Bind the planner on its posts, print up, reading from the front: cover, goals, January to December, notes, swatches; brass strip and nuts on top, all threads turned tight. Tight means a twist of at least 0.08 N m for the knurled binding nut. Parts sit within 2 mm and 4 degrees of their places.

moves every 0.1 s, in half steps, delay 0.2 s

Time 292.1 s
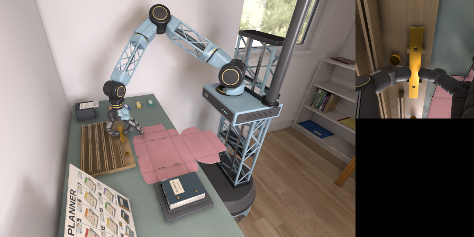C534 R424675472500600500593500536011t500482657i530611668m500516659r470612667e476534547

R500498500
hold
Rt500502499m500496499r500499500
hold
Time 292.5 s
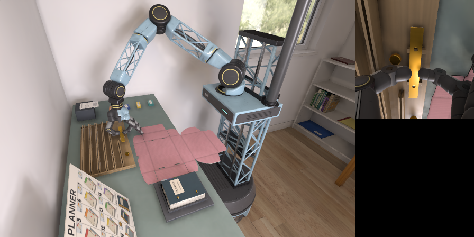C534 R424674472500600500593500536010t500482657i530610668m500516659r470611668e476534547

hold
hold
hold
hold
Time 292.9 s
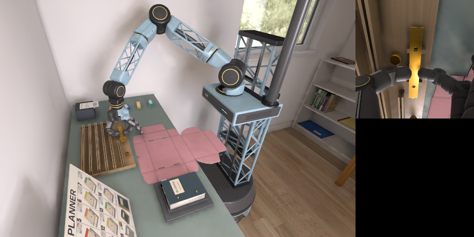C534 R424674472500600500593500536010t500482657i530610668m500515660r470610668e476534547

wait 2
R500496500
R500488500
R500474500
R502456499
R505428497500506500500
R514410485500516500500e536448499
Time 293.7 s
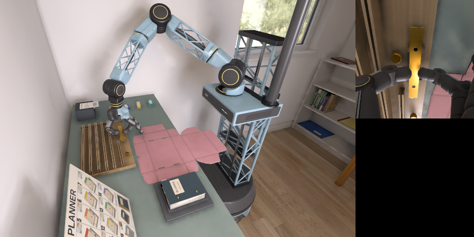C534 R424672472500600500593500536010t500482657i530610668m500515660r470610668e477532547

R534422461500524500500
R555450436500530497500
R569478421500534497500
R572492419502536499500
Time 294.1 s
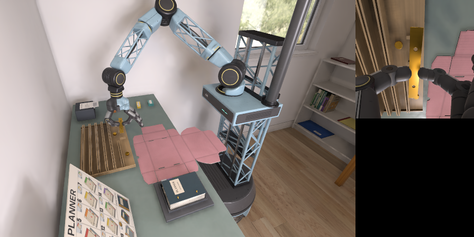C534 R428656469499600500597501526010t500482657i530610668m500515660r470610668e484521546

R575498419500536500500
R575500416500534500500e507474431
R574500418499534498500
R572500419499534498500
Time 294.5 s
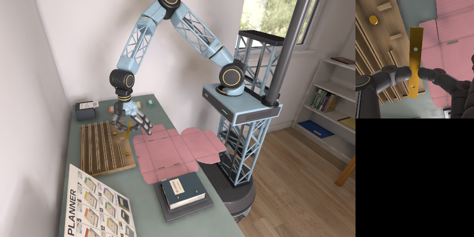C534 R443653451500600500600500500010t500482657i530610668m500515660r470610668e487512531

R574498418500534497500
R575498416502534499500
R572500419500534500500
R574498418499534498500
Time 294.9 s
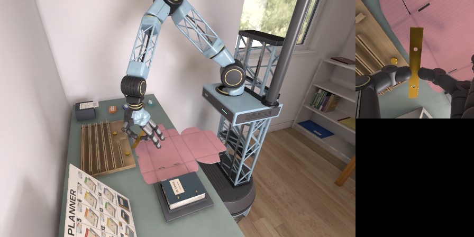C534 R459653434500600500597500474010t500482657i530610668m500515660r470610668e490508515

R574498418499534498500e518492426
R574500418500534500500e520494424
R575500419500534500500
R577500418500534500500
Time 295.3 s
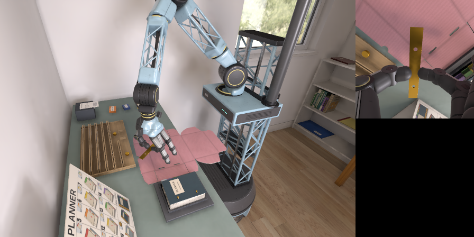C534 R476653414500600500585500447010t500482657i530610668m500515660r470610668e495504493

R575498416499534498500
R574498418499534498500
R572498419500534500500
R574502418500534500500
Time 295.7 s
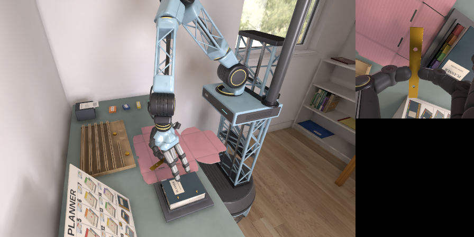C534 R490653398500600500571500429010t500482657i530610668m500515660r470610668e500503480

R572510419500534500500
R568520424500534500500e525520425
R554530442500526500500e518524436
R538534460497518500500e513522449
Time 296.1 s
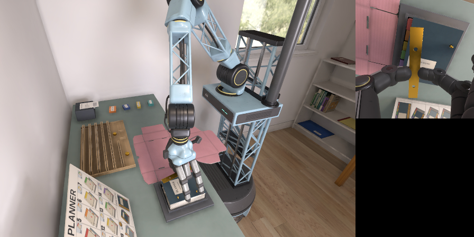C534 R506654380500600501550501413010t500482657i530610668m500515660r470610668e508504463

R518522480497510500500
hold
hold
hold
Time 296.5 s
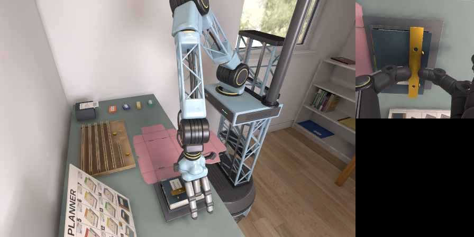C534 R515660371500600501536500407010t500482657i530610668m500515660r470610668e510509451

R498502494
R496504488
R493504483
R493504483
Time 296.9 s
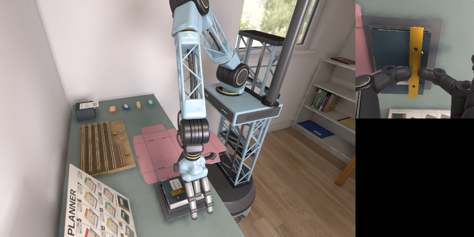C534 R514660370500600500536500407010t500482657i530610668m500515660r470610668e510509451

R493504487t500503500m500496498
R497506495
R499504498
R500504500
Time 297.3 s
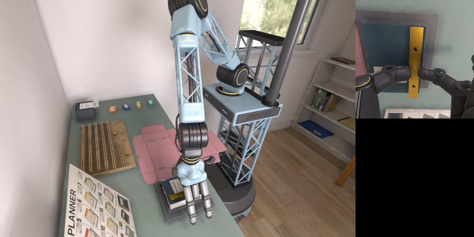C534 R513661367500600500536500407010t500482657i530610668m500515660r470610668e509511449

R500506500
R500508500
R500508500
R500508500
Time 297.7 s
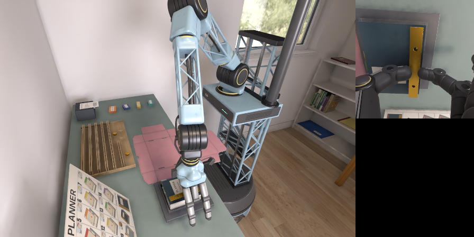C534 R513663367500600500536500407009t500483658i530610668m500515660r470610668e509512449

R500508500
R500506500
hold
R501500502
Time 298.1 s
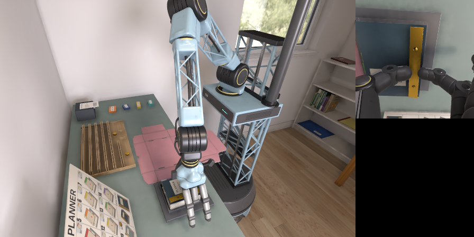C534 R513664367500600500536500407009t500483658i530610668m500515660r470610668e509513448

hold
hold
hold
hold
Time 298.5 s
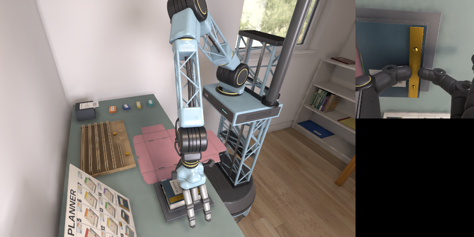C534 R513665367500600500536500407009t500483658i530610668m500515660r470610668e509513447

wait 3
Rt500502499m500497499
Rt500501500m500499500
Rt500499500m500501500
hold
Rt500498500m500502500
Rt500498500m500502500
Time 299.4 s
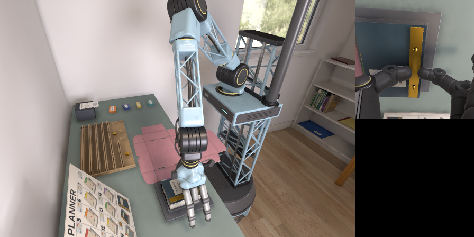C534 R513665367500600500536500407009t500483658i530610668m500515660r470610668e509513447

Rt500494500m500505500
Rt500492500i500506496m500506500r500507496
Rt500493500i500510493m500504500r500509494
Rt500497500i500511492r500510493
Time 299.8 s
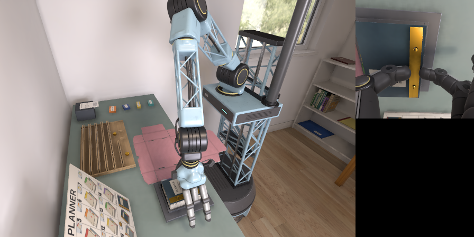C534 R513665367500600500536500407017t500479658i530610668m500519660r470610667e509513447

Ri500508493r500508494
Rt500501500
Ri500503497r500503498
R500498500
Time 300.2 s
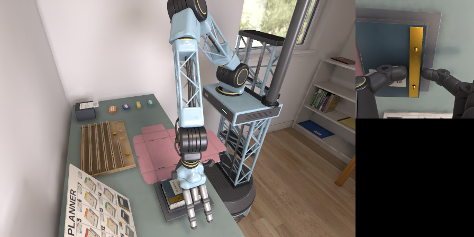C534 R513665367500600500536500407024t500474658i530621660m500522660r470623659e509513447

R500490500i500505496
R500474500i500505496r500501499
R500458500i500503497
R500448500
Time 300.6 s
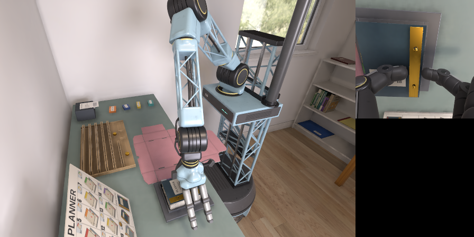C534 R513663367500600500536500407023t500475658i530623659m500522660r470623658e509512449

R500452500i500502498r500502498
R498474501
hold
hold
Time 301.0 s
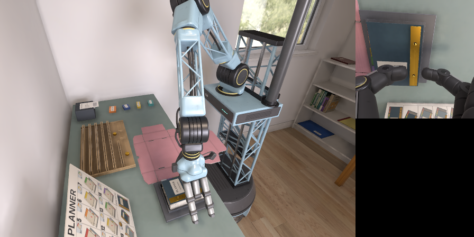C534 R513655367500600500536500407023t500475658i530622660m500522660r470623659e511508452

hold
Rt500499501m500502501r500503497
Rt500487511m500513511
Rt500467520m500537520
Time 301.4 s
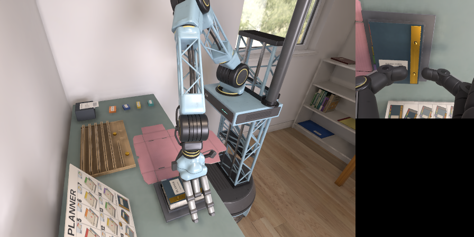C534 R513654367500600500536500407024t500475658i530623659m500522660r470623659e511507453

Rt500444517m500556516
R500498500t500449508m500551506
Rt500465499m500530498
Rt500482496m500512497
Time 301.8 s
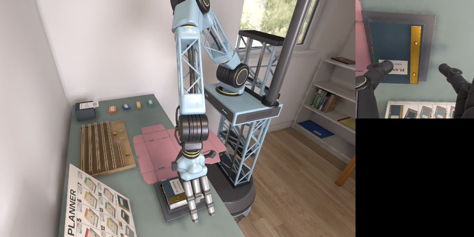C534 R513654367500600500536500407129t500426680i530623659m500578681r470622659e511507453

Rt500492497
Rt500495498m500502499
R498500504t500500499i500502498m500498500r500502498
R490500510t500505500m500494500
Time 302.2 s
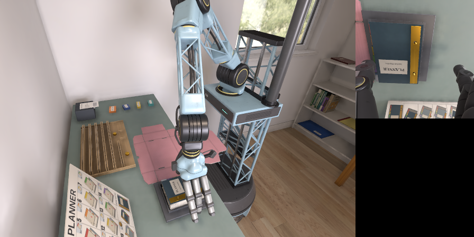C534 R513654367500600500536500407152t500409676i530623659m500590678r470622659e511507453

R483500514t500509500m500491500
R481498518500498500500t500510500m500490500
R480498520t500510500m500490500
R476498522500498500500t500508500m500490500
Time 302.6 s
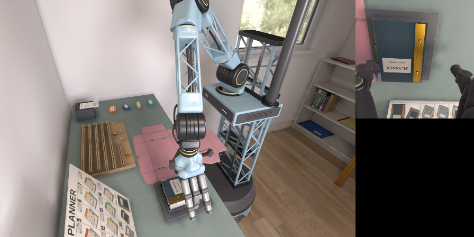C534 R510654369500600500536500407142t500416676i530622660m500581678r470621660e511507454

R471500525500498500500t500507499m500490499
R469500529500498500500t500506499m500489499
R469498529500498500500t500506500m500489500
R467498529500498500500t500507500m500489500e482498530
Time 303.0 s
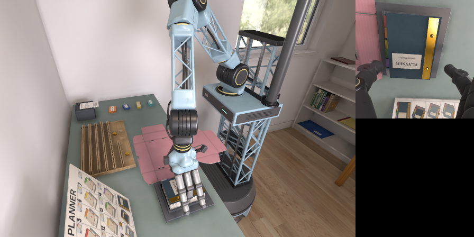C534 R505654374500600500538500407119t500426676i530622660m500568678r470621660e509506458

R467498529500496500500t500508500m500489501
R468500531t500509500m500489500
R469500529500498500500t500509500m500489500
R469500529500498500500t500509500m500489500
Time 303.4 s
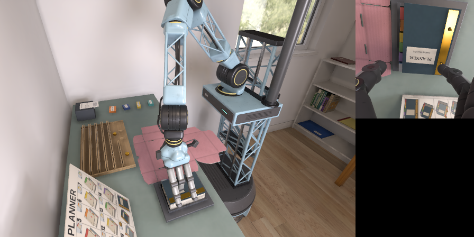C534 R497653381500600500540500408095t500435676i530622660m500553678r470621660e505505465

R468498531500498500500t500509500m500489500
R469498529498496501500t500509500m500489500
R468498528t500509500m500488500
R467500529500498500500t500509500m500488500
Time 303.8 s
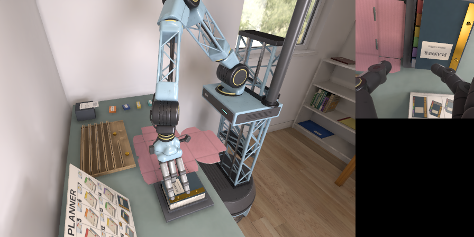C534 R491653386500600499542499409075t500443676i530622660m500541678r470621660e503505469

R468500531500498497500t500510500m500488500
R469500529499496498500t500511500m500495500
R468498531t500512500m500495500
R468498531500498500500t500512500
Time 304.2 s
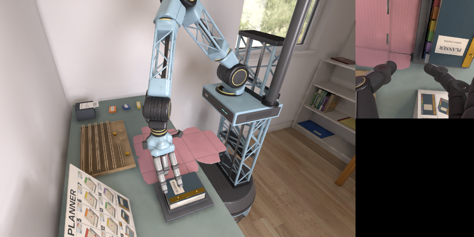C534 R485653393501600499544498410050t500454676i530622660m500527678r470621660e501504475

R468500531500498500500t500512500
R467500529500496500500
R469500529t500504499i500502498m500493498r500502498
R468500531500498500500i500503497m500500499r500503497
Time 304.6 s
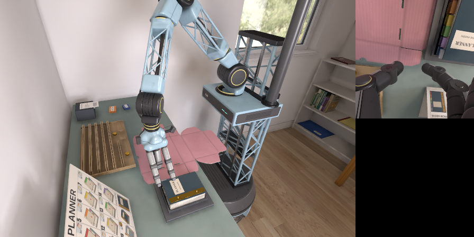C534 R478653399501600498546498411033t500467676i530622660m500524678r470621660e498504481

R468500531500498500500t500504499m500501500
R467498529500498500500t500505499i500503498m500496499r500503497
R468498528500496500500t500510498i500499501m500486496r500499500e488504528
R469498529t500499501i500503497m500502501r500504496e488506528
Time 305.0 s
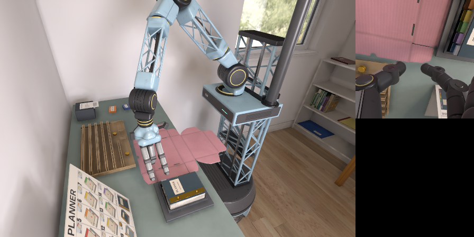C534 R471653405501600498547498412027t500471675i530621660m500522677r470621661e496505486

R468500531500498500500t500500501r500503497e490504527
R468498528500498500500t500498501r500508493e490504524
R467500529500496500500i500504497r500507494
R467500529
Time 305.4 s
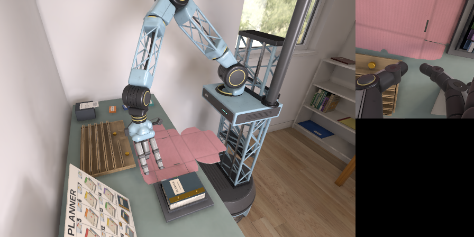C534 R463653412502600498550497413024t500474676i530622660m500522678r470618663e493506493

R468502531500498500500i500502498r500505496
R469504529
R469506529500498500500r500501499
R469506529498496501500
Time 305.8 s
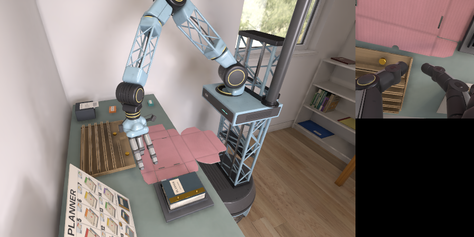C534 R457653418502600498551497414025t500474676i530625657m500523678r470624658e492507497

R468510528
R470514527500498500500
R473520524500496500500
R473522524
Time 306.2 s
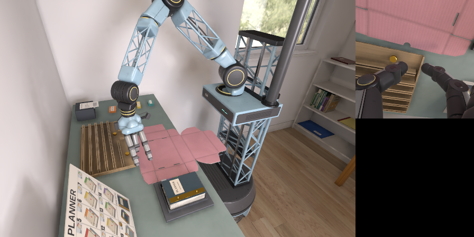C534 R450655424502600497553497415025t500474676i530625657m500523678r470625657e488509503

R476524525500498500500
R478524521500498500500
R483522517
R485520513500498500500
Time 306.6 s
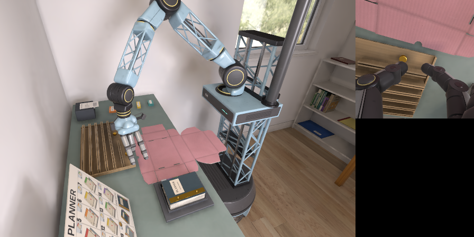C534 R444660429502600497555496417025t500474676i530625657m500523678r470625657e485513505

R487518512
R487516512
R491514509
R495508503
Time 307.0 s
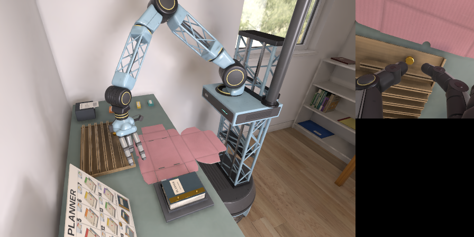C534 R442664432503600497556496417025t500474676i530625657m500523678r470625657e483515506

hold
hold
R498512501500498500500
R494524502
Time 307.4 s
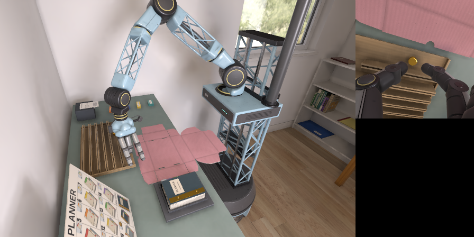C534 R441665433502600497556496417025t500474676i530625657m500523678r470625657e482517507

R494530502
R497528502e488518497
R501522502e489514498
R500514500e494508499
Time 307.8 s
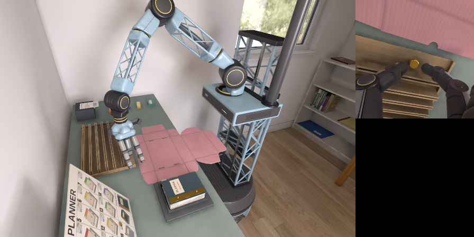C534 R440671433503600497557496418025t500474676i530625657m500523678r470625657e479520506

R500508500e498504497
Re497504500
Rt500499501
hold
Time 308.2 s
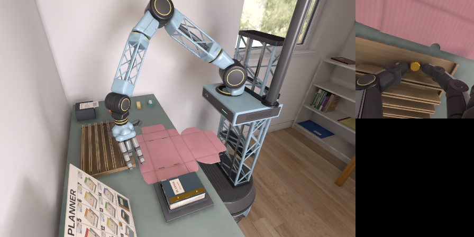C534 R440672433502600498556497417024t500475675i530625657m500523678r470625657e479521505

Rt500499501m500498500
R500506497t500503501m500495500
R500504497m500495500
Rt500503501m500495500
Rt500504500m500495500
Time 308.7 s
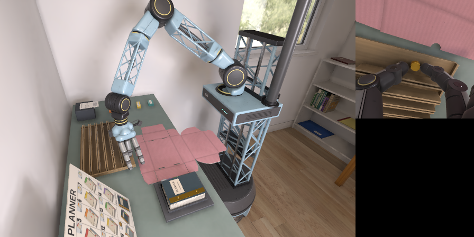C534 R440672433502600498556497417020t500476676i530625657m500519678r470625657e479521505

Rt500505500m500499500
R502504496t500502500m500497499
R502500496t500505498i500496503m500492497r500497502
R502494496t500508497i500493506m500487495r500493506
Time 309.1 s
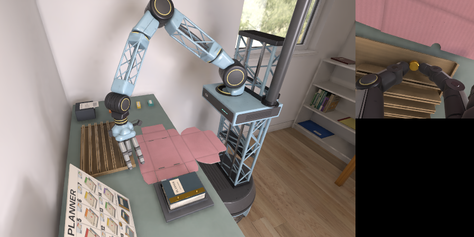C534 R439672434502600498556497417017t500477676i530625657m500518679r470625657e479521505

R502476499t500509497i500493506m500487495r500493506
R500452500498498501500i500492506m500489496r500492506
R506426495498488501500t500505498i500492506m500494498r500492506
R516414484500474500500i500492506m500495498r500492506
